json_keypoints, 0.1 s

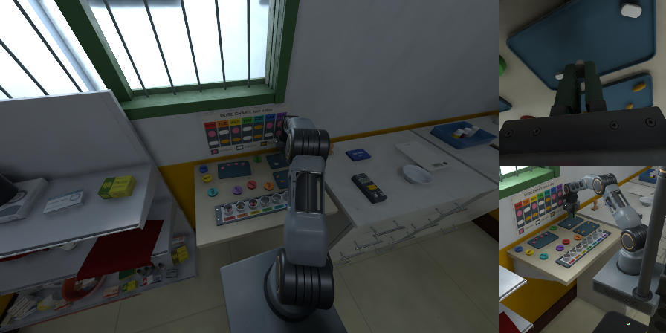R 586 -228 55, 0 0 -100, -31 -95 0, 9. Base. Camera 17 142 649, 66 -21 -72, -30 -95 0
{"arm": {"points": [585.4, -227.9, 175.4, 590.1, -214.5, 55.3, 581.2, -242.3, 55.4]}, "base": [0.0, 0.0, 0.000]}

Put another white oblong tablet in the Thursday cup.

{"arm": {"points": [541.4, -191.8, 180.3, 544.2, -179.1, 60.3, 537.2, -204.9, 60.4]}}
